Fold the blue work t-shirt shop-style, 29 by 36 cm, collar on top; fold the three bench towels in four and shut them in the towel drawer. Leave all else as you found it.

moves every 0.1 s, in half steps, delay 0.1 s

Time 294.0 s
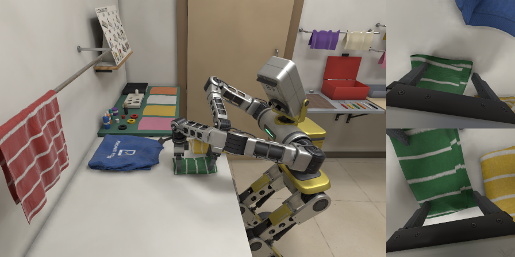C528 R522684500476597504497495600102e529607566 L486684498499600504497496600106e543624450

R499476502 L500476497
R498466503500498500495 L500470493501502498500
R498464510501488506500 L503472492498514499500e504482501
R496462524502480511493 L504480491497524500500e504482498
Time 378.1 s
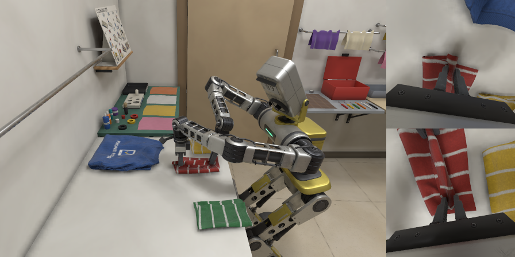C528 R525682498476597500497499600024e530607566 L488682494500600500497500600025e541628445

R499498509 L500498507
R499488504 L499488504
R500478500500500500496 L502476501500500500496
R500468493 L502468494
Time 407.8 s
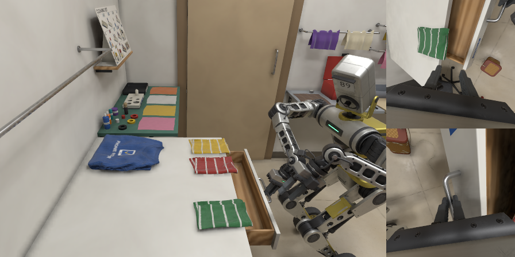C528 R591708470453588498412453497012e612631536 L585658416443582498582557502044e679632387

R536502501499500494500
R536502501499500494500
R533502501499500494500
R529502501
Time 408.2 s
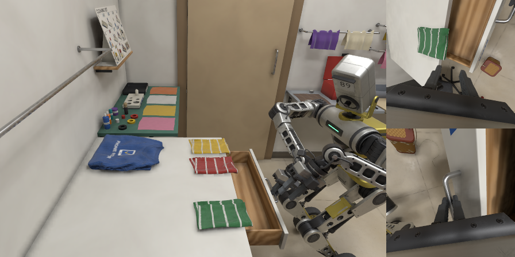C528 R598708470455589498411455497012e612630536 L585658416443582498582557502044e679632387

R522502501501502496500
hold
hold
hold
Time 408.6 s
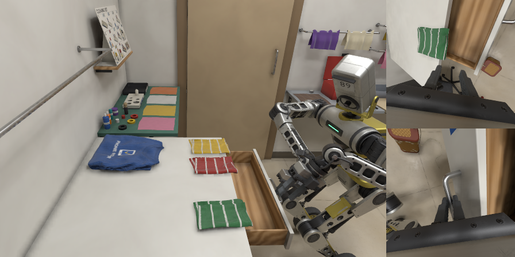C528 R603708470456590498410456497012e612630535 L585658416443582498582557502044e679632387

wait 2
R503502500500500497500
R507502500
R512502501
R514502500
R513502499500500497500e502494497
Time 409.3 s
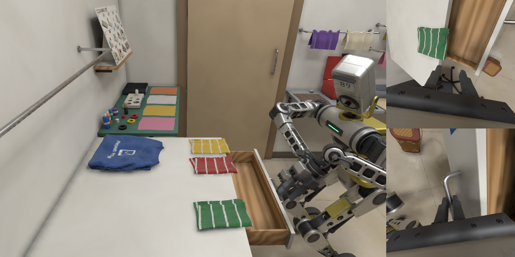C528 R604708470457590498410457497012e612630535 L585658416443582498582557502044e679632387

R513502499
R513502499500500497500
R514502500
R514502500501500496500
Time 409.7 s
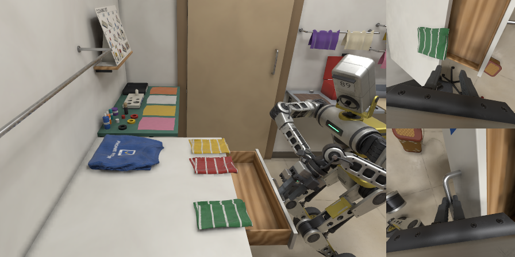C528 R607708470458591498409458497012e613629535 L585658416443582498582557502044e679632387

R514502500
R514502500
R514502500500500497500
R513502499
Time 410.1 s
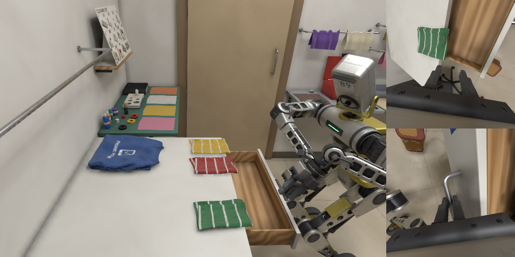C528 R609708470459591499409459497012e613629534 L585658416443582498582557502044e679632387

R513502499501500496500
R514502500
R514502500500500497500
R514502500500500497500
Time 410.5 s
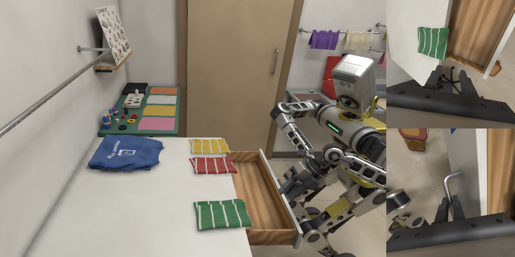C528 R612708470460592499408460497012e613630534 L585658416443582498582557502044e679632387

R512502501
R513502499500500497500
R514502500
R514502500499500494500
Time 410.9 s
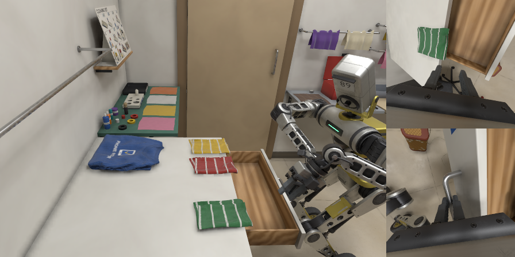C528 R614708470461592499408461497012e613630533 L585658416443582498582557502044e679632387

R514502500
R512502501
R513502499
R512502501
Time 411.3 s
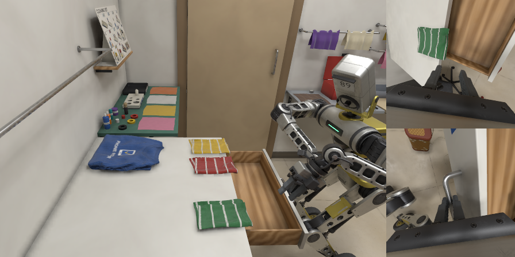C528 R617708470462593499407462497012e613630533 L585658416443582498582557502044e679632387

R514502500500502497500
R514502500
R514502500501500496500
R512502501
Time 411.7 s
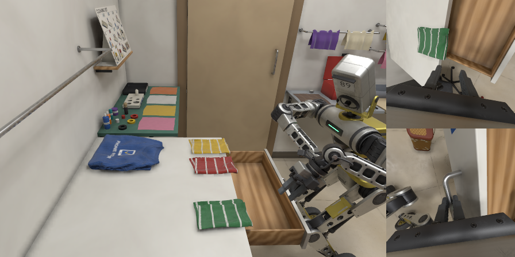C528 R619708470463593499407463497012e614630533 L585658416443582498582557502044e679632387

R512502501
R514502500
R514502500500500497500
R514502500
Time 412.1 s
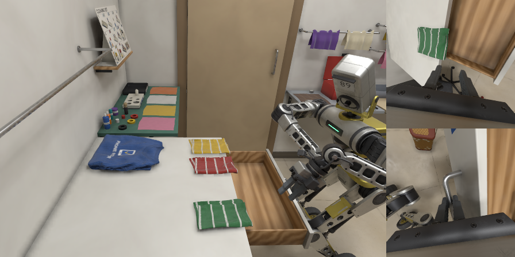C528 R622708470464593499407464497012e614630532 L585658416443582498582557502044e679632387

R514502500
R514502500500500497500
R512502501
R512502501
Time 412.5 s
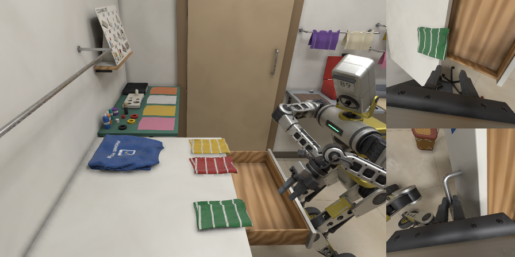C528 R625708471464593499407464497012e614630531 L585658416443582498582557502044e679632387

R514502500501502496500e502498497
R514500500e502498497
R512500501e502498497
R512500501
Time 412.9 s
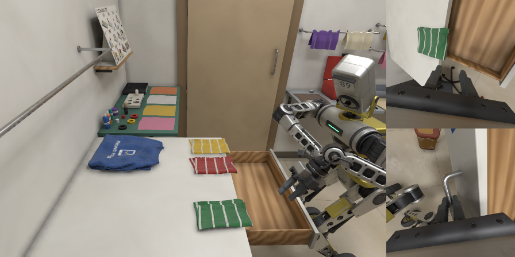C528 R627708471466594499406466497012e615630531 L585658416443582498582557502044e679632387

R514500500500500497500
R514500500
R514500500
R519500501
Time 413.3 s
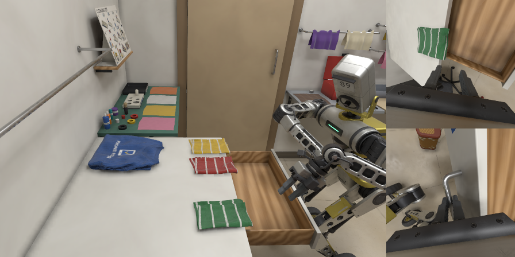C528 R629708471466594499406466497012e615630530 L585658416443582498582557502044e679632387

R500500500500500500500
R500500500500500497500
hold
hold
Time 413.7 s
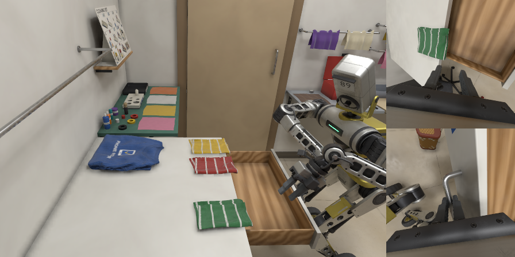C528 R629708471466594499406466497012e615630530 L585658416443582498582557502044e679632387

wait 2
R503500500500500497510
R503502500500500497503
R502500501498500499516
R500498500
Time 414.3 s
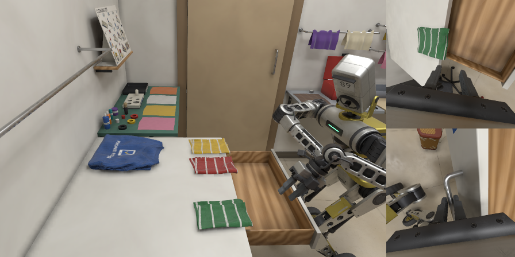C528 R629708471467594499406467497015e615630530 L585658416443582498582557502044e679632387

R501494498
R506484499
R512472501
R514464500
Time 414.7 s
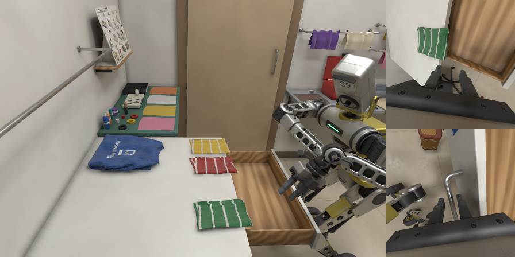C528 R631705471467594498406467497029e615628531 L585658416443582498582557502044e679632387

R513458502
R507452505
R500448507502502501503 L499500502500500503500
R491440516500502503500 L496504502
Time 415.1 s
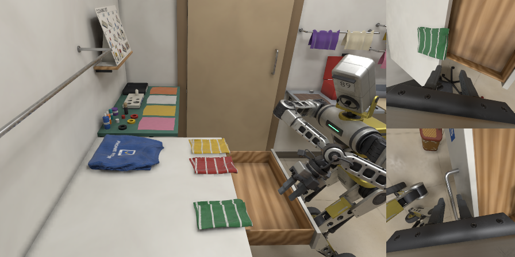C528 R632696471467594498406467497029e615625531 L585658416443582498582557502044e679632387

R484432526499500504503 L494506501499500504500
R477434535499500504500e492456543 L493506503499500504500
R475444539501500506503 L493508503501500506503
R470462543501500508500 L490510503501500506500
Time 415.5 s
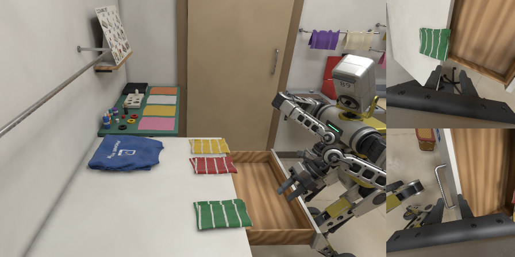C528 R629682477464593498407464498037e614617538 L583659416440580498580560502045e679632387

R467474547501500513503 L490512503500500507500
R459480554500500517500 L488512504500500507500
R450482560500500517500 L488514504500500507500
R444486566500502517500 L484518506500500510500
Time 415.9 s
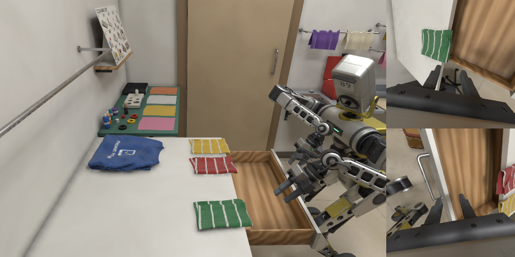C528 R621676488455589498411455497040e612611549 L581661417436577498577564502047e680634387

R439488569500502517505 L484520506500500510504
R436488570500500517500 L485520504499500509500
R436490570501500516503e500490583 L484518506500500507500
R437492566501500516500e504492578 L484520506500500507500
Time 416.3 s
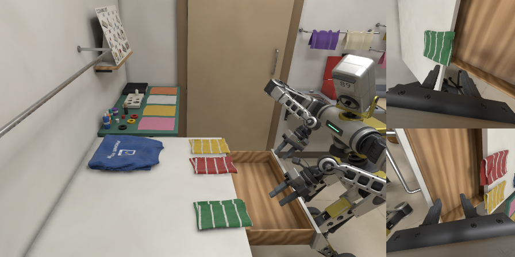C528 R607673503444583498417444498048e610609566 L578666418431573498573569502051e680635387

R436494560500500517503e505498572 L483520503500498510500
R439498552498500516500e507504563 L485520504499500509500
R443500546500500514500 L484518506500500507503
R445502540501500513500 L484516506500500507500
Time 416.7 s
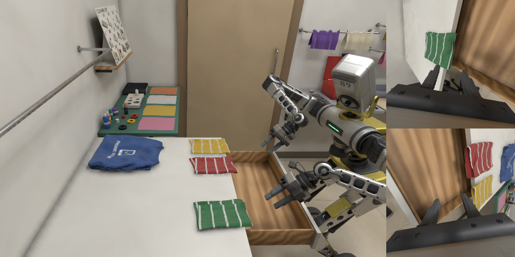C528 R594673516434575498425434498051e611608582 L574670419427568498568573502051e678637387

R446504538500500510500 L485518504500500507500
R447508536500502510500 L483516503500500507500
R446510535499502512504 L483516503501500506500
R447512531499500512500 L483516503501500506500
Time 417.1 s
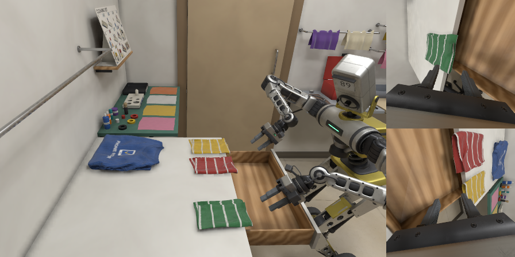C528 R582674524428570498430428498051e613611592 L571674420424564498564577502054e677638387

R448514532500500510500 L483518503498500506503
R449516528500500510500 L483518503498500506500
R448518525499500509500 L483516503500500507500
R448520522498500510500e503516517 L482516502500500507500
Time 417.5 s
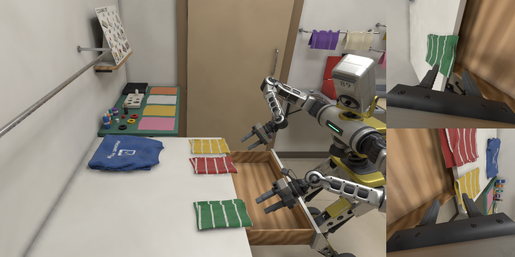C528 R569678531423564498437423498055e614617600 L566678421420560497560580502057e674641388

R452522520500500510503 L483514503501500506500
R461518514501500508500 L486512502499500504500
R474514509498500506500 L490508503499500504500
R488508504
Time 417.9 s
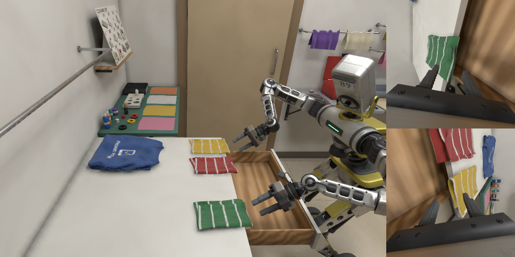C528 R561681534419559498441419498058e614619601 L563680421418558497558582501057e672642389

R497502500
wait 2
R500500497
R501498488502500501500 L498500499
R504496476
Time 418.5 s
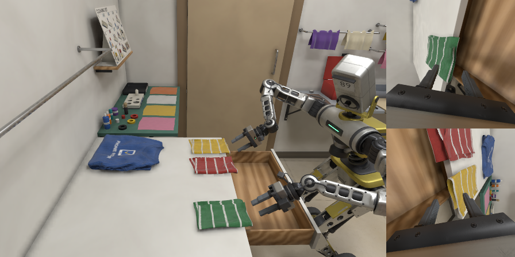C528 R560682534419558497442419499058e613620600 L563681421418557498557582501057e672643389

R506496460 L500500500
R506494450
R505494445
R505496445e485494445
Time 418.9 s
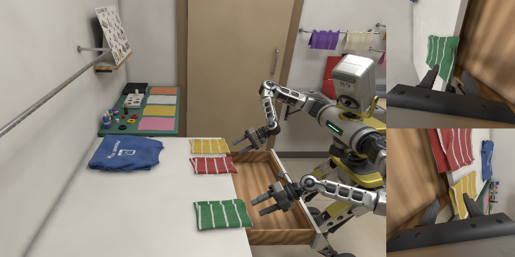C528 R561681525418558498442418499058e609620591 L563681421418557498557582501057e672643389

R505498445502498501500e487492442
R502498445
R502500445
R502500445
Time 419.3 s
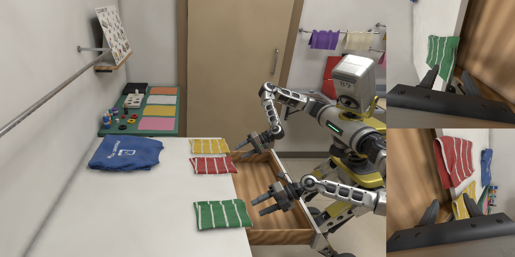C528 R562680515418557498443418497058e607619582 L563681421418557497557582501057e672643389

R500500444
R500502444
R498502444
R496502446
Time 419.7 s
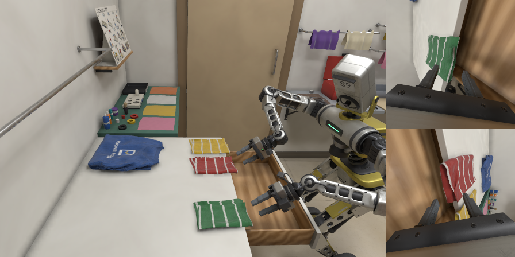C528 R562680501418558498442418498058e606622568 L563681421418557497557582501057e672643389

R498502457
R500502468e503500468
R499502484
R499500494
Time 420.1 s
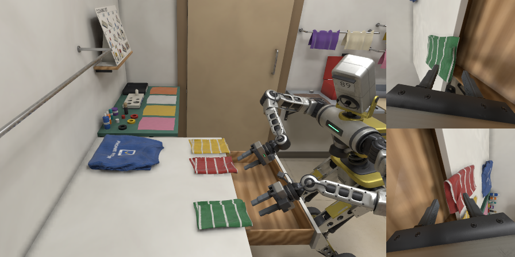C528 R561681493418558498442418498058e606623561 L563681421418557497557582501057e672643389

hold
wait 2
R497500500 L498502499
R497502500
R496504499 L496504499
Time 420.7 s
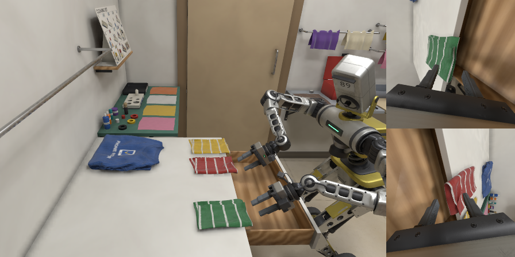C528 R561681492418558498443418497058e606623561 L563681421418557497557582501057e672643389

R496506499500500500503 L493504500
R494506498 L493504500
R493506500 L494504501
R494506501 L494504501
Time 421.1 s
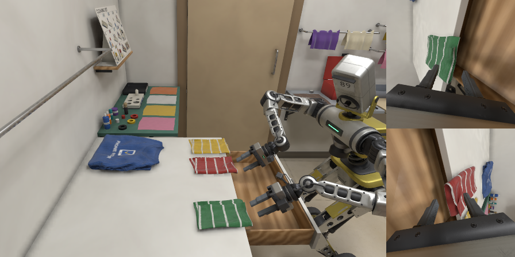C528 R560682492418558498443418498061e606624560 L562682421418557498557582501057e671643389

R494506501 L493504500
R496504499 L493506500
R496504499499500502503 L494506498
R494506498 L494504498
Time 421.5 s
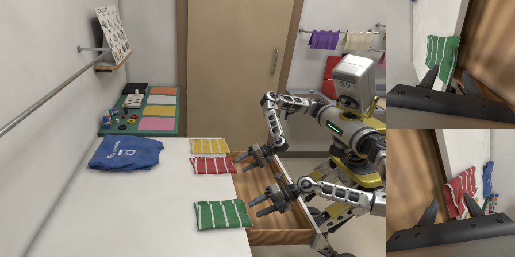C528 R559683492418558498443418497061e606624560 L560683421418557498557582501057e670644390

R493506500 L494504501
R494504498 L493504503
R496504499 L494504501
R494506501 L494504498
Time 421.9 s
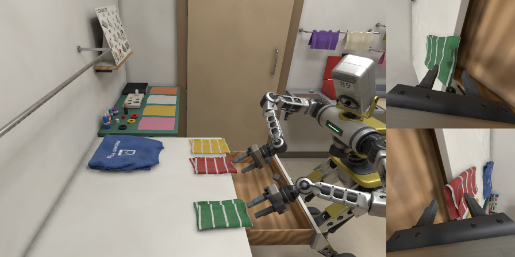C528 R557684492418557497443418498064e605625560 L559683421418557498557582501057e668644390

R494506501 L494506498
R493506500 L493506500
R494506498500500500503 L494504501
R496506499 L494504501
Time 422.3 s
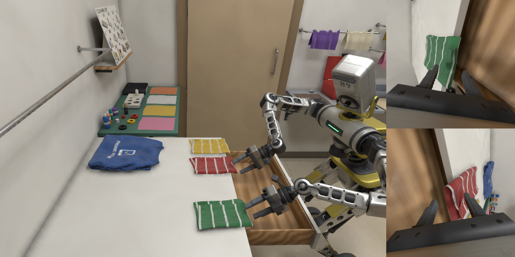C528 R556685492418557497443418498064e605626560 L558685421418557498557582501057e667645391

R496504499 L493504500
R494504498 L493504500
R494504498 L494504498
R494506501 L494504498
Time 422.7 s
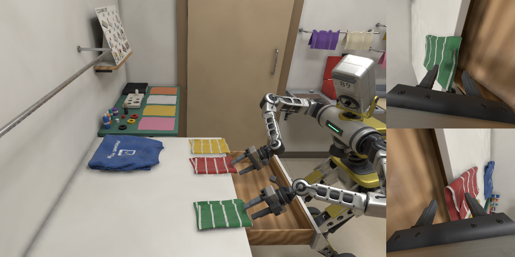C528 R555687492418557497443418498067e605628559 L556686421418557498557582501057e666645391

R494506501500500500503 L493504500
R493504500 L494504501
R494504498 L494504501
R496506499 L493504500e493494503
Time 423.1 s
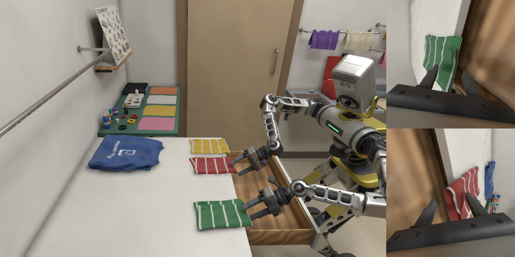C528 R554688492418557497443418498070e605628559 L555686421418557497557582501057e665645392

R496506499 L493506500
R493506500 L494504498
R493506500 L496506499501500498500
R494504501 L494504501
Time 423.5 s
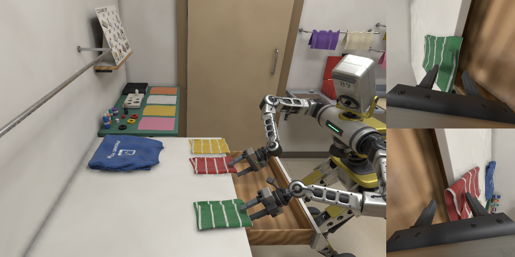C528 R552689492418557497443418498070e605629559 L554687421418557498557582501057e664645392

R496504499 L494504501
R496504499 L496504499
L496504499
R497502500498500499500
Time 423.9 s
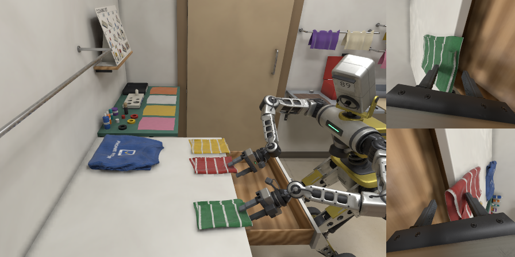C528 R551690492418557497443418498070e605630559 L552688421418558498558582502057e662645393

hold
R500500500
hold
hold
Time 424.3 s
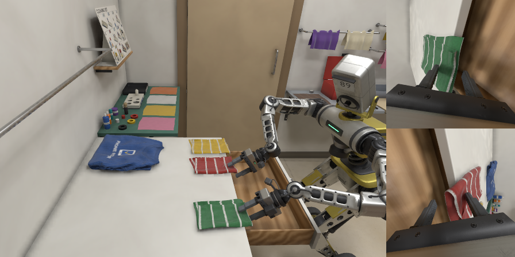C528 R551690492418557497443418498070e605630559 L552689421418558498558582502057e662645393

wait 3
R497498500500500500495 L500498500500500500496
R497496500
R497496500500502500491 L497498500500500500495
L497498500
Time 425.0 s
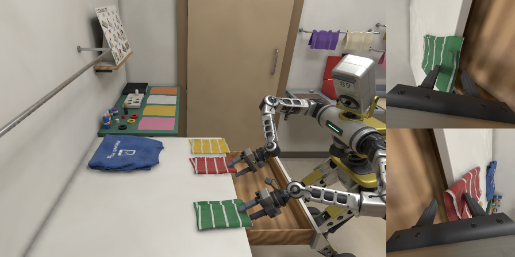C528 R551690492418557497443418499059e605630559 L552688421418558498558582502048e662645393

R498498499500500500496 L497498500500500500496
R497496500 L498498499
R497496500502500501495 L498498499500500500496
R497496500 L498498499
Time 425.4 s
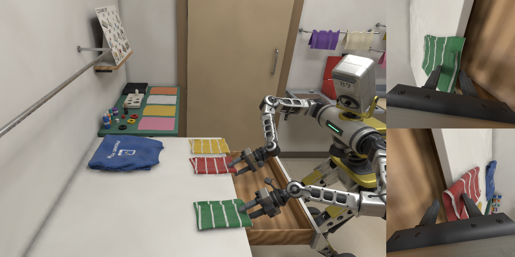C528 R550689492418557498443418499050e605630559 L552688421418558498558582502040e662645393

R498496499500500500495 L498498499499498502497
R497496500 L499496502
R497498500500500500495 L499498502500500500496
R497498500 L498498499
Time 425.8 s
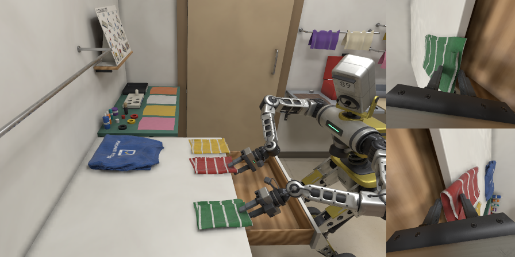C528 R550688492418557498443418499040e605630559 L551687421418557497557582502033e662645393

R498498499500500500496 L498498499500500500496
R498496499
R498496499500500500497 L497498500500500500497
L498498499
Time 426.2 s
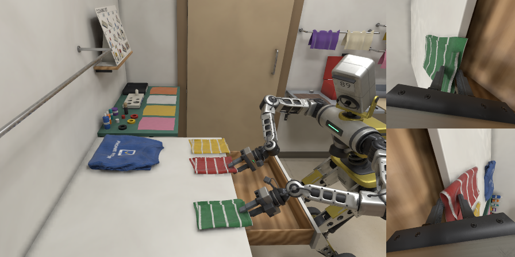C528 R549688492418557498443418498033e605629559 L551687421418557497557582502026e661645394

R497498500500500500497 L498498499
R497496500 L500496500
R497496500500500500497 L499496502500500500497
L497498500500500500508
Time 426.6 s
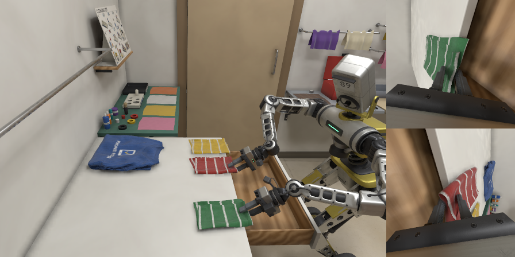C528 R549687492418557498443418498027e605629559 L551686421418557497557582502023e661645394

R498498499500500500497 L498498499500500500497
R497496500
R497496500500500500497 L500498500
L497498500
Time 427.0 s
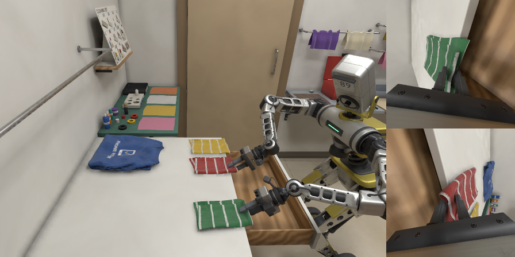C528 R548686492418557498443418498021e605629559 L550686421418557497557582502020e661645394

R498498499500500500497 L497498500500500500497
R498496499 L497498500500500500496
R498496499500500500497
R499498502 L500498500
